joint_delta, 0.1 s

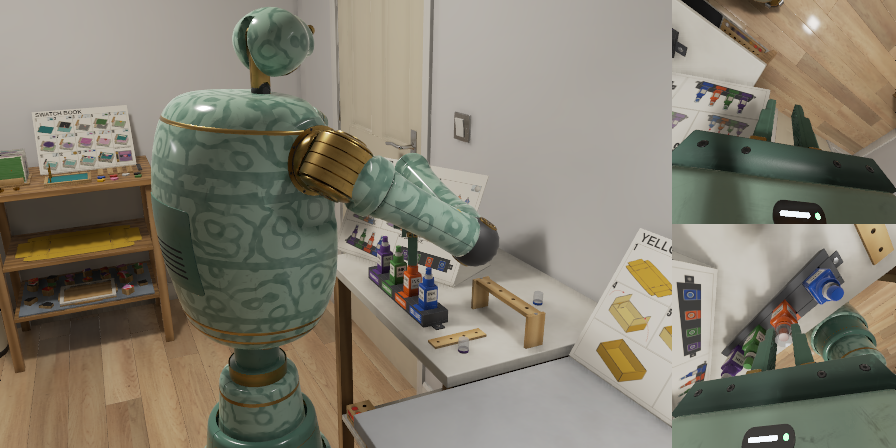R joints 59 21 -68 109 108 -134 -10, 396 -63 124, 1 1 -100, -71 -71 -1, 21. L joints 80 72 -81 109 117 -104 77, 420 379 177, 0 -1 -100, -14 99 -1, 24. Torso joints 377. Base. Camera -541 -1064 691, 55 77 -33, 81 -59 -3

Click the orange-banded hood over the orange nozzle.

R489499502496484505490479 L500499500498500500499500 B500500500
